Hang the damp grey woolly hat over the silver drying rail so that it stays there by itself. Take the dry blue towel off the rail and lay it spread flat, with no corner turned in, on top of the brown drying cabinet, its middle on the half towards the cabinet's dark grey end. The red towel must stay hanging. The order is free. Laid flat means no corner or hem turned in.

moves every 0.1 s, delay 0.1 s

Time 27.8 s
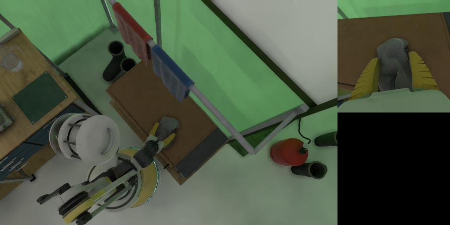C578 R497840296539571559583501445083e422716219

R501502500499500499490
R501502500499500499490
R501502500499500499490
hold
R501502500499500499490
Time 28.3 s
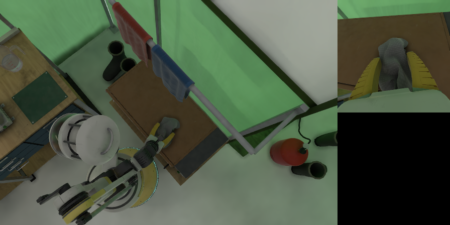C578 R497840296539571559583501444071e422716219

R501502500499500499490
R501502500499499499490
R501502500499499499490
hold
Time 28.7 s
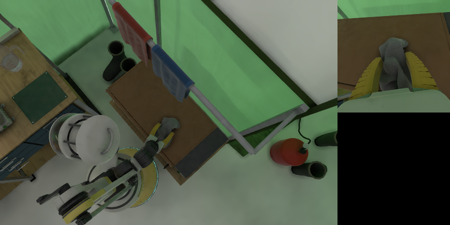C578 R497840296539571559584501445064e422716219

R501502499499500499490
R501502499500500500490
R501501500500500500490
R501502500499500499490
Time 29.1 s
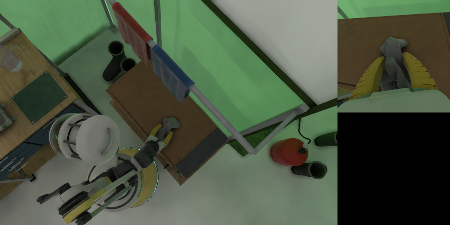C578 R497840296538570560583501445045e422716219

R500502500499500499490
R501502500499500499490
R501501500499500500490
R500501500500500500490
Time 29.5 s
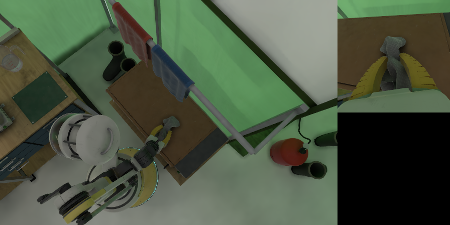C578 R497840296539571559583500445029e423716219

R500502500500500500490
R500502500500500500490
R501501500499500500490
R501502500499500500490
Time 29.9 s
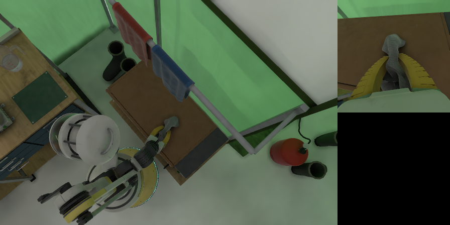C578 R497840296539571559583501445018e423716219

R500502500500500499492
R500502500500500499492
R500501500500500500492
hold
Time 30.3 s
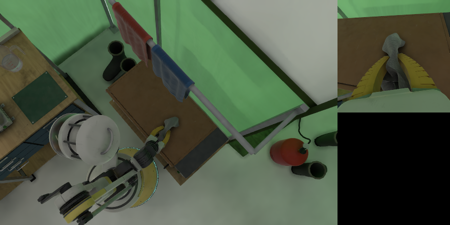C578 R497840296539570559583500445017e423716219

R500502500500500500492
R501502501500500500493
R500502500499500500492
R500502500
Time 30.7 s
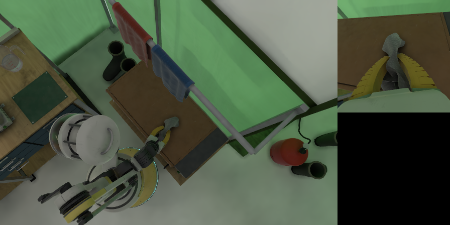C578 R497840296539571559583501445017e423716219

hold
R500502500500500499493
R500502500500500499493
R501502500500500500493
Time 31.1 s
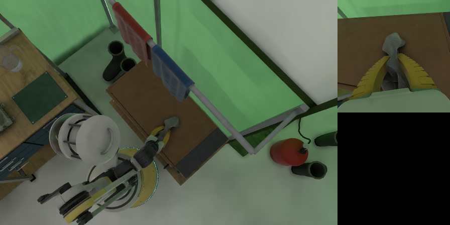C578 R497840296539570559583500444016e423716219

hold
hold
R500502501
hold
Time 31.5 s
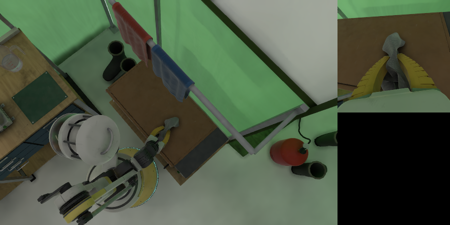C578 R497840296539571559583501444016e423716219

R500500500500500500500
R500498500
R500495500
R501488501499499499500
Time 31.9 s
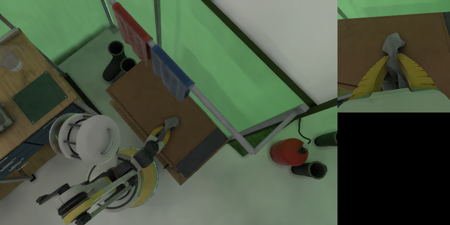C578 R497839296539571559583501444016e422716218

R500478500
R500468499500500499500
R501462497501501499500
R504456494502501499500
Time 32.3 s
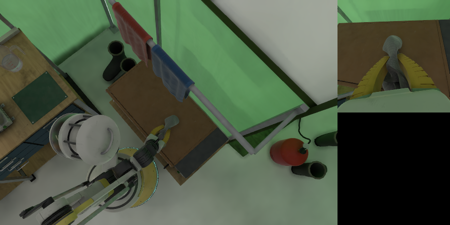C578 R497830296538572558584500445016e408720207

R507451490503502498500
R511446486503503497500
R514443483503504497500
R515443482503504497500
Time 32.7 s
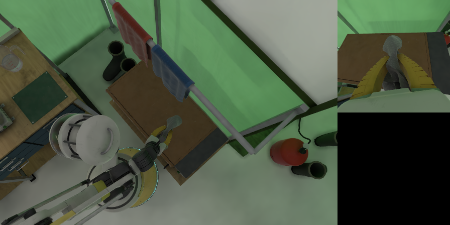C578 R500809291541570559582500443016e387731196

R516441480503504497500
R515441480504504496500
R514440481504504496500
R513439482504504496500
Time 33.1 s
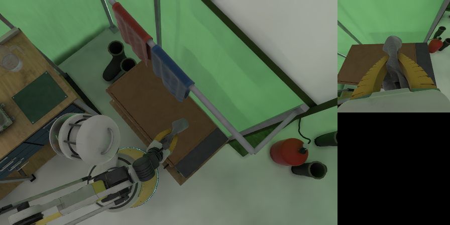C578 R506785283545566560580500439016e375738200

R512440483503505497500
R510440484503505497500
R509440484504504497500
R509438484504504497500
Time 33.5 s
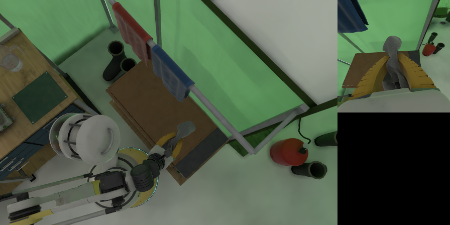C578 R510761276551562560576500435016e371739208

R510439485504504497500
R509439484504504497500
R509439484504504496500
R510439487504504496500
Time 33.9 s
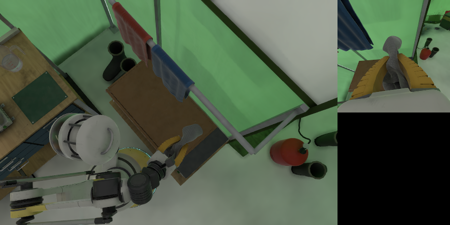C578 R513736270555558560574500432015e374735217

R511439489504504496500
R513440494504503496500
R514441499504502495500
R515441503504501495500
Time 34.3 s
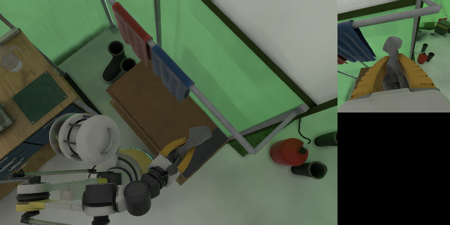C578 R517711266560553560571499430015e382729223

R516443505505501495500
R516443506505501496500
R516444507505501496500
R515448507504501496500
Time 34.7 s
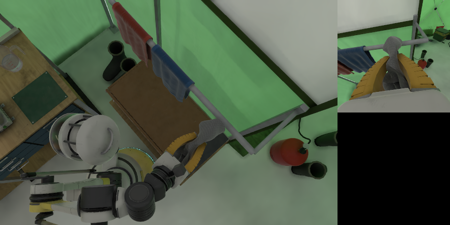C578 R523688268562547562571499429015e397722224

R513454506504501496500
R510465504504500497500
R507476503503500497500
R505487502
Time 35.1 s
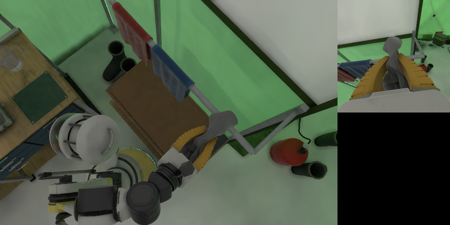C578 R527671270564543564571499430015e414717224

R502495501502501499500
hold
hold
hold
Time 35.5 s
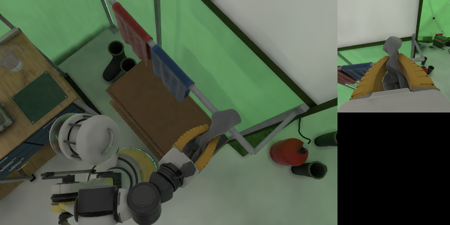C578 R528669271565540565571499429015e417717224

R501500500
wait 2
R504500502500502501500
R509501506
R517503512500503501500
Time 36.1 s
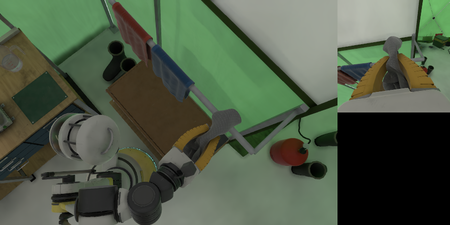C578 R529669271565541564570499429015e418717224

R523504517500503501500
R527507520499504502500
R529511521498504503500
R524516518497503505500
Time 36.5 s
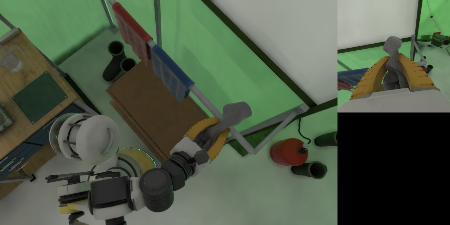C578 R537671277566543561568500427015e424716224

R519519514495502507500
R512522509493502508500
R507523505492501509500
R502521502493501509500
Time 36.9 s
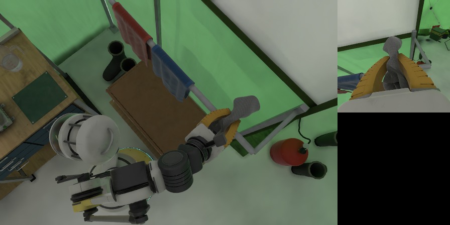C578 R546678284564552556566500425015e433716226

R501518500494501508500
R500513500496501505500
R499509499497501503500
hold
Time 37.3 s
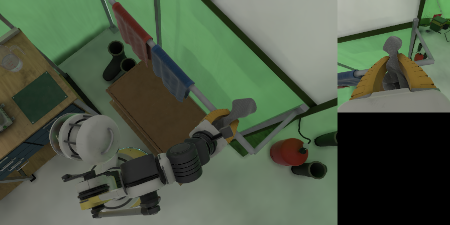C578 R546686284559563551566500425015e438716228

hold
R500500500500501501500
hold
hold
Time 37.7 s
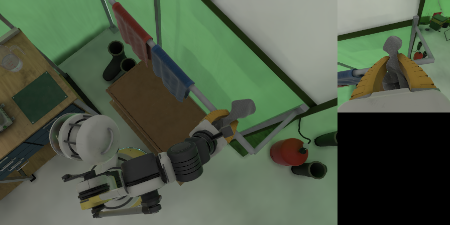C578 R546687284558564550566500424015e438716228

R500500500
R500502500
R500504500
R500506500
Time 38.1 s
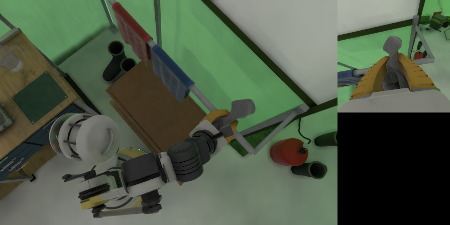C578 R546687284558565550566500424015e438716228

R500506500
R500506500
R500505499
R500506499
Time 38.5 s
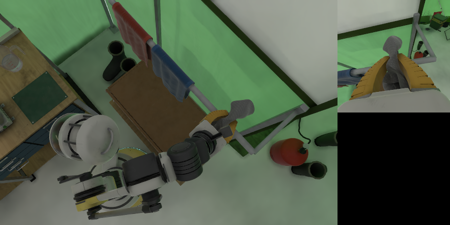C578 R546690284558564550566500424015e434716226

R500506500
R499506500
R500507500
R500499500
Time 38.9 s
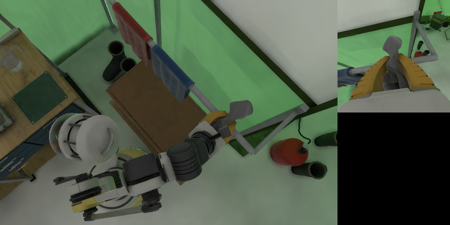C578 R546692284558564550565500424015e431716225

hold
hold
hold
hold
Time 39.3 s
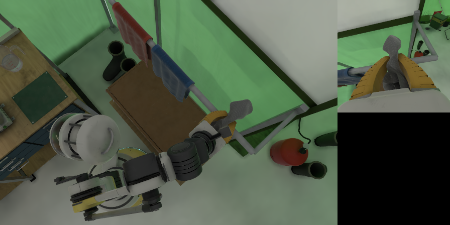C578 R546692284558565550565500424015e432716226

hold
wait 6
R501500500500500500540
R501500500500500500540
R501501500500500500540
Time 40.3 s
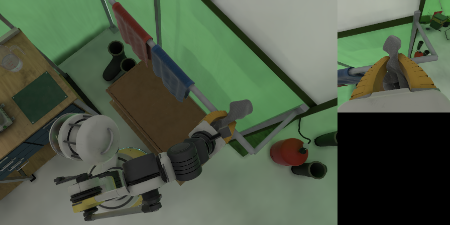C578 R546691284558565550566500425015e432716226

R500501499500500500540
R500500499500501500540
R500500500500501500528
hold
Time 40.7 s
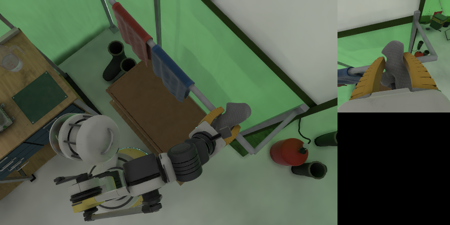C578 R546692284558565550566500425053e432716226

hold
R500500500500500500497
hold
hold
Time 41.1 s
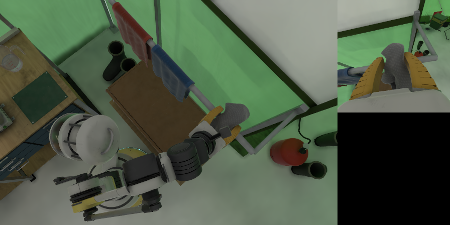C578 R546692284558565550566500425059e432716226

R500500500500500500496
hold
hold
hold
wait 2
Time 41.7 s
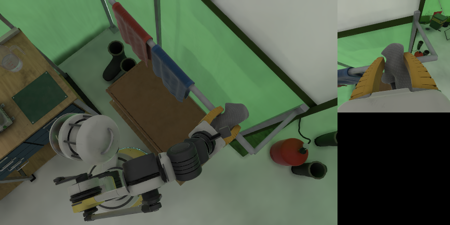C578 R546692284558565550566500425056e432716226

hold
hold
hold
hold
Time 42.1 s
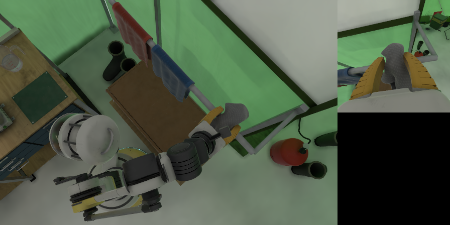C578 R546692284558565550566500425056e432716226

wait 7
R500500500500500500540
R500500500500500500540
R500500500500500500540
R500500500500500500540
R500500500500500500540
R500500500500500500540
R500500500500500500519
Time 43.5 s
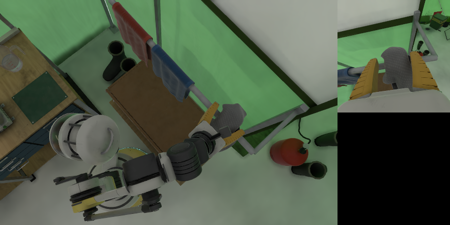C578 R546692284558565550566500425096e432716226

hold
hold
hold
hold
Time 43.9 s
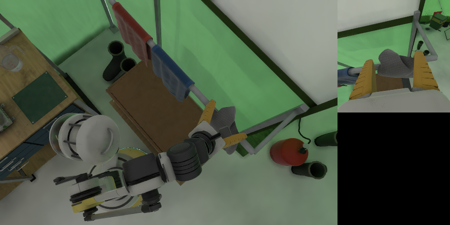C578 R546692284558565550566500425111e432716226

hold
hold
hold
hold
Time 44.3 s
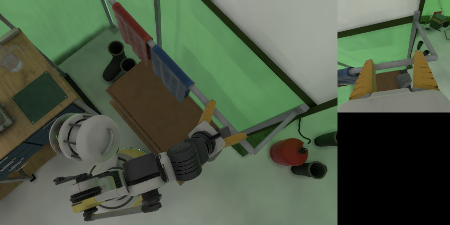C578 R546692284558565550566500425111e432716226

hold
hold
hold
hold
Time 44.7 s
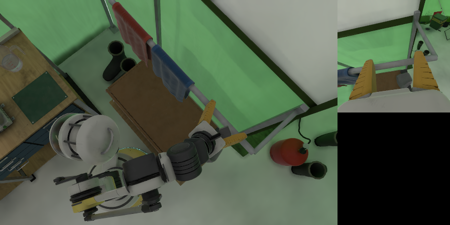C578 R546692284558565550566500425111e432716226

hold
hold
hold
hold
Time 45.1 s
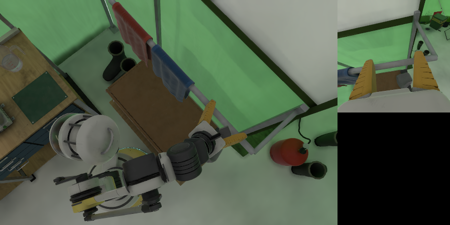C578 R546692284558565550566500425111e432716226

hold
hold
hold
R497499497501500500500
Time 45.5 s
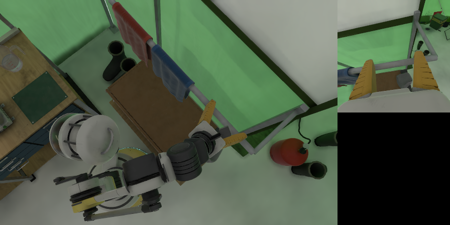C578 R546692284558565550566500425111e432716226

R493497493501501499500
R486495485502503498500
R481494481502504497500
R479499477504505496500
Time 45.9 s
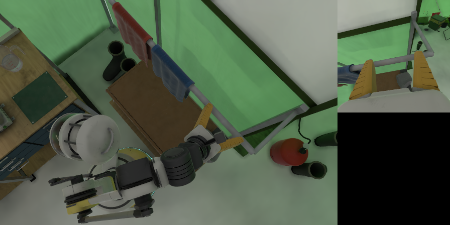C578 R542690280560562550564500423111e427716224

R481506476505506495500
R485519478506507493500
R492532482506507491500
R499545487507506490500
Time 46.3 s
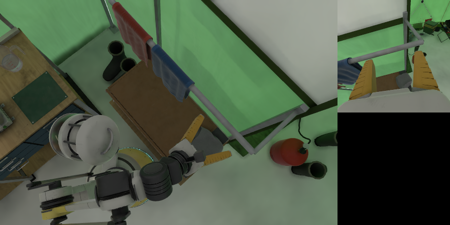C578 R535695271569553549557501418111e408719220

R502552488507506490500
R504554490508507489500
R506554492508508488500
R508556495510508487500
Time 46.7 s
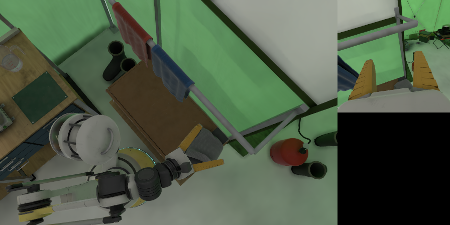C578 R537716267581535547550503413111e385728216

R509554497510508487500
R510555498511509487500
R509551498511509488500
R507539498509507492500
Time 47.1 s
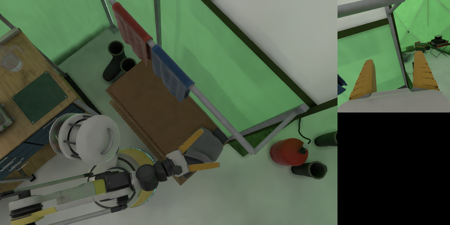C578 R540739266591510541540508409111e374736210

R505522498505505497500
R503514498502503499500
R503512498502502499500
R503511499503502499500
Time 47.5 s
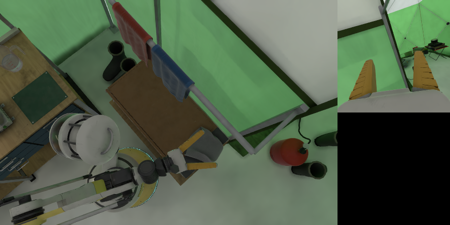C578 R542749266594501535535512407111e376735206

R503511499503503499500
R504513498502503499500
R503514498502503499500
R503521501504505499500
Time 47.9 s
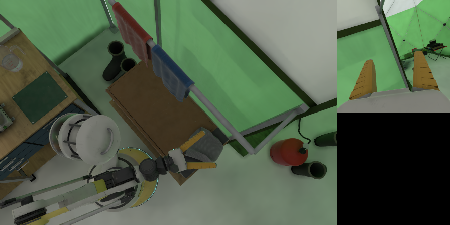C578 R543754266595498532532515407111e380733206

R505536503508509500500
R505550506510512502500
R503556510510514507500
R499557514508515514500
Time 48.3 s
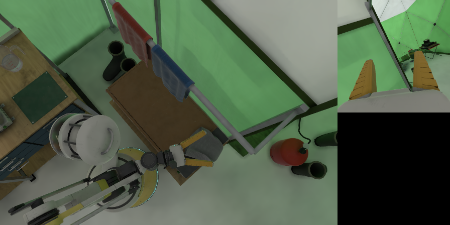C578 R544769267598494519520527406111e394725205

R498557516504516522500
R497557516500517527500
R496556516497518531500
R497552513495517532500
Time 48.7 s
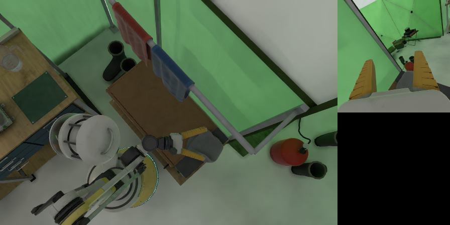C578 R543793274597522496489532406111e418717213

R497548509494515531500
R499544505495514528500
R500539501496512523500
R501534498497510519500
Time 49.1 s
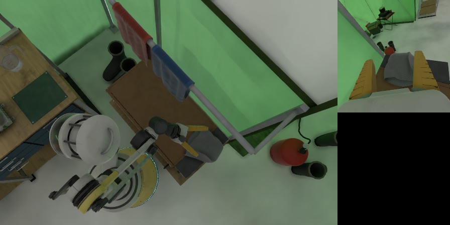C578 R542812277579556474460515410111e432716227

R501529497497508516500
R501523498498506513500
R501515499499504508500
R500509499499503505500
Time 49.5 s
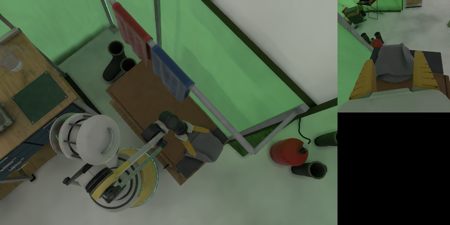C578 R543823276563569465449502414111e441717237

hold
hold
hold
hold
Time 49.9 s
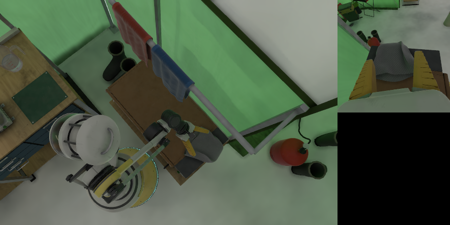C578 R543825276560571463448500415111e444718239

R501503500
R501507499
R501513499
R501517499
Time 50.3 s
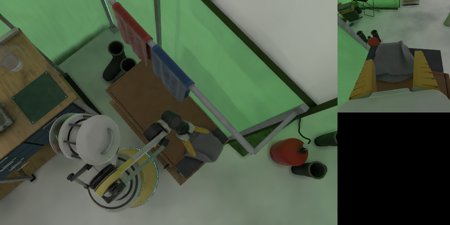C578 R543827276560571463448500415111e444718240

R501520499
R501520499
R501515499
R501510499
